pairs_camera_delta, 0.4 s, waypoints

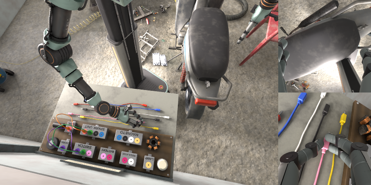R 7 159 833, 81 36 46, 11 68 -73, 4, tips 0 -10 145, 12 9 147, -12 14 147. L 558 -315 758, 9 39 91, -64 72 -24, 126, tips 0 75 145, 12 -74 147, -12 -74 147. Base. Camera 844, -10 -39 -91

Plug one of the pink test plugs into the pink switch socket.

R: position x=+0 y=+2 z=+1 rotation rx=+0.0 ry=-0.1 rz=+0.1 grip=-4 thumb thumb_x=+0 thumb_y=+21 thumb_z=-12 index index_x=+0 index_y=-16 index_z=-8 middle middle_x=+0 middle_y=-18 middle_z=-8 | L: position x=+0 y=+1 z=+0 rotation rx=+0.0 ry=-0.1 rz=+0.0 | base forward=+0 left=+0 turn_left=+0.0
